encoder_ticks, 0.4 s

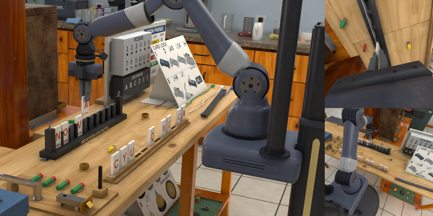R joints -11 48 62 0 69 -79, 607 112 948, 0 0 -100, -100 0 0, 7. Torso joints 498. Base. Camera -239 1512 1389, 36 -89 -28, -92 -38 5
1917,2599,2754,2049,2837,1153,7,498,0,0,2048

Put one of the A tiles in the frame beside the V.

1918,2608,2761,2049,2820,1152,0,498,0,0,2048
